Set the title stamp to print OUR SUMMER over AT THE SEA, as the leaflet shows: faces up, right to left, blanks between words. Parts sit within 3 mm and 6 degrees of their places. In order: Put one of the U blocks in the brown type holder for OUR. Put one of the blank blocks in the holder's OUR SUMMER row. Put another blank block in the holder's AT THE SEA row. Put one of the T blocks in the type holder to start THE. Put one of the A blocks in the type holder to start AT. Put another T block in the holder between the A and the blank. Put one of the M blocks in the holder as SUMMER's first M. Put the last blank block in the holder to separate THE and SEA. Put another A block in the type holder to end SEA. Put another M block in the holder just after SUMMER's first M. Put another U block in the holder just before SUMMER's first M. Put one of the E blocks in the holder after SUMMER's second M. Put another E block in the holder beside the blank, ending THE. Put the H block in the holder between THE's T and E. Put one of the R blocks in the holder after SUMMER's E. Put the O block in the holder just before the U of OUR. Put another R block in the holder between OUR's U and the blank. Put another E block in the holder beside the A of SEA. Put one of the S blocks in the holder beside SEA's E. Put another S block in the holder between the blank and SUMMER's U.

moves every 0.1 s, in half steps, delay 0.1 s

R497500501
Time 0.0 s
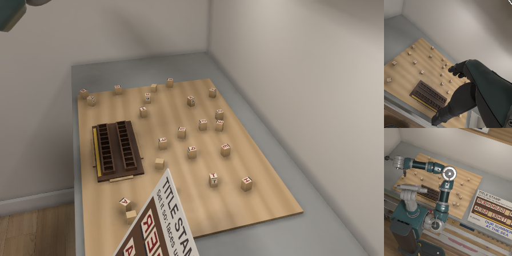C535 R418552462500600501594500534096t515488623i521606624m504606625r487607622l472604602e439520386

Rm500498500
Ri498500500m500481499r500489501l500498501
Ri496500500m500456485r500458494l502476507
Ri495500500m502445462r502437467l506446496
Rm502459456r503449447l507439468
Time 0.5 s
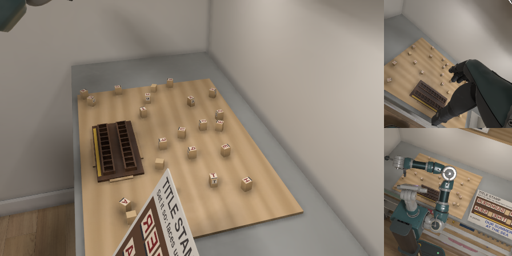C535 R418552462500600501594500534086t515488623i518605624m504573618r487578620l473590608e439520386

Ri498500500m502482469r502476456l505461455
Rr501496479l501489465
Rm500499493l500501483
Rr500500498
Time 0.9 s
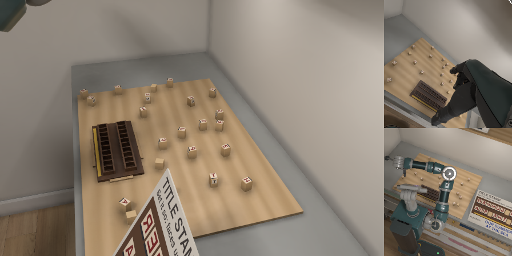C535 R418552462500600501594500534072t515488623i516605624m506544578r490539570l478539563e439520386

R498494499r500501496l501500497
R498480499e500482500
R497462501r500500498e500464500
R496454499r500500499e500456500
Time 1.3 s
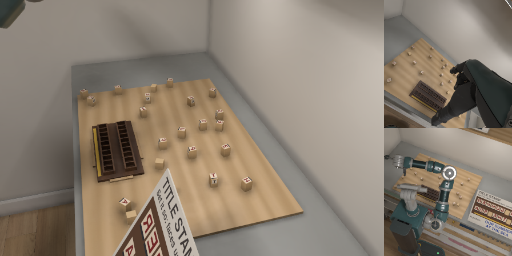C535 R418547462500600501594500534072t515488623i516605624m506543575r490540567l479539560e439516385

R496456499e500458500
R497464501e502462501
R497478501e504474501
hold
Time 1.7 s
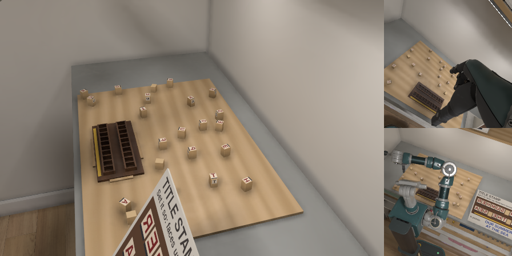C535 R418539462500600501594500534072t515488623i516605624m506543575r490540566l479539560e439508386

hold
hold
hold
hold
B500503500
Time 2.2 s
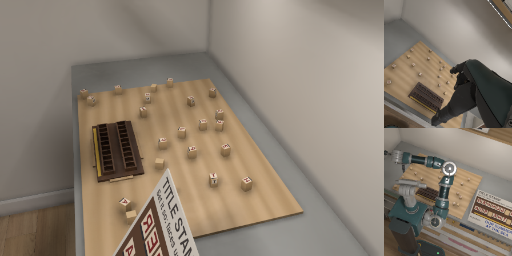C535 R418539462500600501594500534072t515488623i516605624m506543575r490540566l479539560e439508386

B501510499
B502519497
B504529495
B505538494
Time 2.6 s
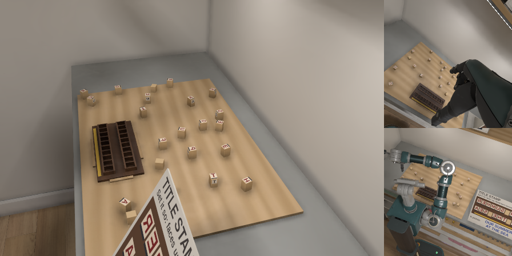C535 R417539466500600501594500534072t515488623i516605624m506543575r490540566l479539560e438508389

B506546493
B506551493
B506556492
R498500499 B507559491
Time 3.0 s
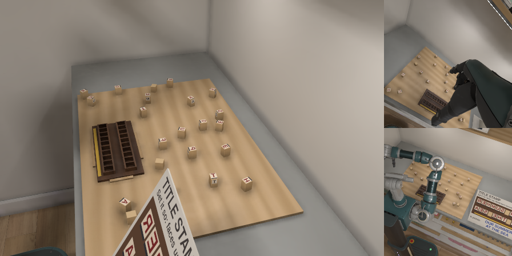C535 R413539488500600501595500532072t515488623i516605624m506543575r490540566l479539560e433508412

B507561491
B507561491
B507559491
B507556491
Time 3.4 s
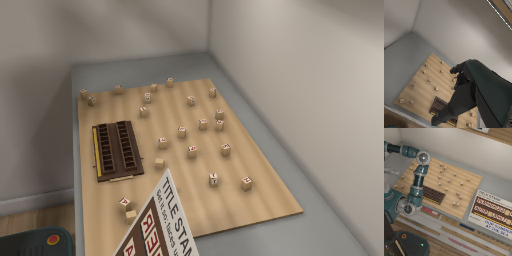C535 R410540513500600501596500529072t515488623i516605624m506543575r490540566l479539560e427508435

B506552492
B506546493
B505539495
B504531496
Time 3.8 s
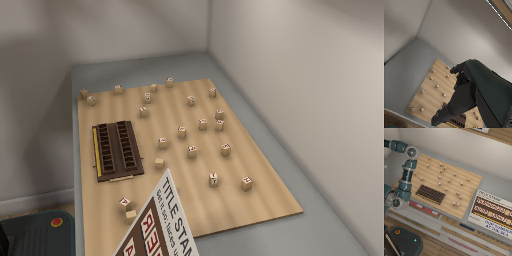C535 R408540532500600500596500527072t515488623i516605624m506543575r490540566l479539560e424508454

B502522496
B501512498
hold
hold
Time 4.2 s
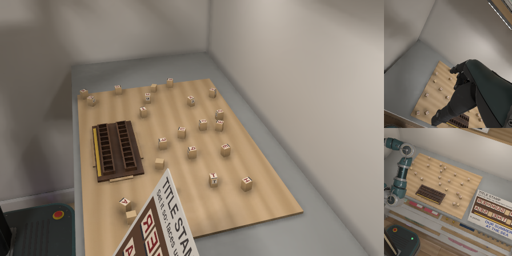C535 R407540538500600500596500526072t515488623i516605624m506543575r490540566l479539560e422508460

hold
hold
hold
hold
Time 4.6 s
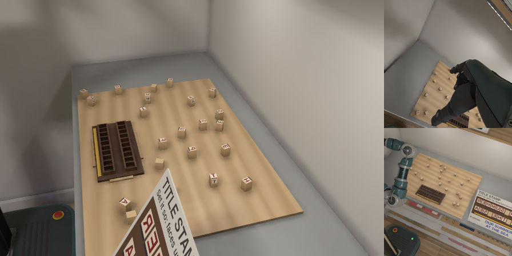C535 R408539537500600501596500526072t515488623i516605624m506543575r490540566l479539560e423508459

hold
hold
R499508497500502500500t500502500i500499500e500498496
R498522495500504500500t500507502i500493502e497492489
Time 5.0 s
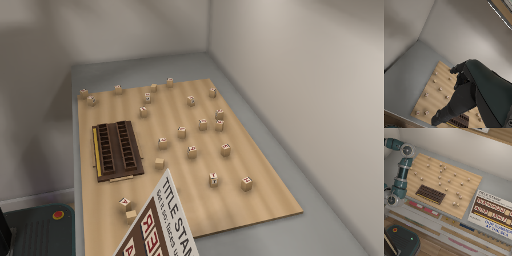C535 R408540537500600501597500526071t515488623i516605624m506543575r490540566l479539560e422508459

R500546487500510500500t500512501i500489501e492482477
R505574478500516500500t500515501i500485501e482470470
R510604469500520500500i500488500e490482476
R511624463500526500500t500510500i500488500e510508494
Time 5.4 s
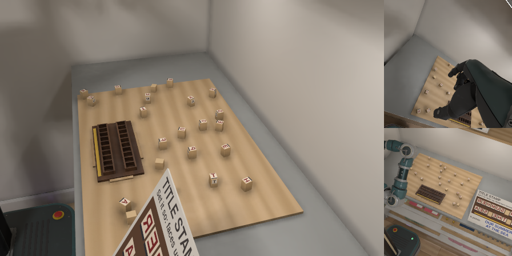C535 R409553534500600501598500517050t515502625i516591625m506543575r490540566l479539560e420504455

R511634463500528500500t500511500i500488500
R511636463498528499500t500512500i500488500
R511634463498526499500t500510500i500490500
R511632463500526500500t500509500i500495500
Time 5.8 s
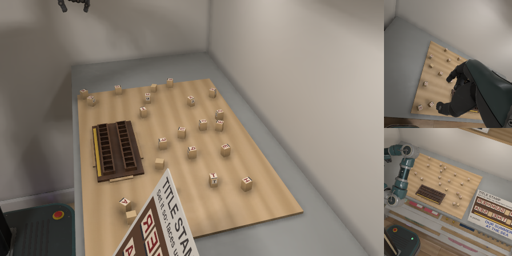C535 R412586524500600500600500494028t515516625i516575626m506543575r490540566l479539560e426511458

R509634462500528500500t500501499i500496499e550594534
R509634462498528499500t501513497i501484496m500500497r500500498l500500498e566638529
R511634463500528500500t500502500i499499500m501500500r500500499l500500499e559650518
R510632465501526498500t500509499i500494499m500500499e540632510
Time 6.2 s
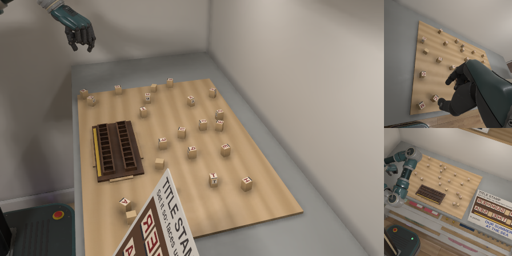C535 R415612517499600500597501476015t516524623i516565624m506543573r490540565l479539559e435529463

R506616467499524497500t499496501i499508502m500500501r500500501l500500501e524604506
R504594475498520499500m500500501e512588502
R502566483500514500500
R502542488500508500500
